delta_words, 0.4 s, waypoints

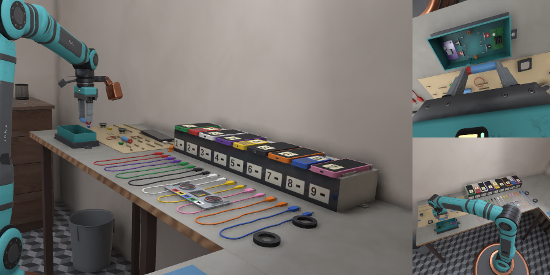R -455 272 1607, 1 100 0, -62 0 79, 64. Camera 360, 1 20 98, 100 -5 0

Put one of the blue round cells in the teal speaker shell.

R left 14 down 8 near 28 tipnear 1 close 11
